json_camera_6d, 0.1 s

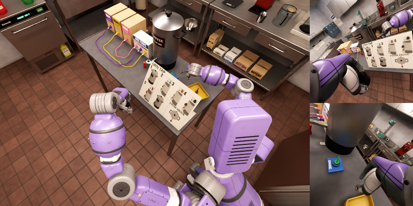R 249 -199 1174, 1 49 87, 16 -86 48, 10, tips 15 29 124, 15 64 126, 6 43 74, -10 40 66. L -137 10 722, 0 50 87, -13 86 -49, 36, tips 15 -20 124, 24 -70 125, 6 -71 126, -10 -43 56. Base. Camera 1872, 0 -50 -87
{"right": {"position": [0.249, -0.199, 1.174], "rotation": [-0.986, -0.139, 0.090, 0.165, -0.860, 0.483], "gripper": 0.010, "thumb": [0.015, 0.029, 0.124], "index": [0.015, 0.064, 0.126], "middle": [0.006, 0.043, 0.074], "ring": [-0.010, 0.040, 0.066]}, "left": {"position": [-0.137, 0.010, 0.722], "rotation": [0.992, 0.110, -0.060, -0.125, 0.860, -0.495], "gripper": 0.036, "thumb": [0.015, -0.020, 0.124], "index": [0.024, -0.070, 0.125], "middle": [0.006, -0.071, 0.126], "ring": [-0.010, -0.043, 0.056]}, "base": [0.000, 0.000, 0.000]}

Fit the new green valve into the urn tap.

{"right": {"position": [0.199, -0.233, 1.200], "rotation": [-0.999, 0.038, -0.022, -0.044, -0.872, 0.488], "gripper": 0.010, "thumb": [0.015, 0.029, 0.124], "index": [0.015, 0.064, 0.126], "middle": [0.006, 0.043, 0.074], "ring": [-0.010, 0.040, 0.065]}, "left": {"position": [-0.137, 0.010, 0.721], "rotation": [0.992, 0.110, -0.061, -0.126, 0.860, -0.494], "gripper": 0.021, "thumb": [0.017, -0.040, 0.119], "index": [0.022, -0.060, 0.123], "middle": [0.006, -0.061, 0.123], "ring": [-0.011, -0.042, 0.057]}, "base": [0.000, 0.000, 0.000]}
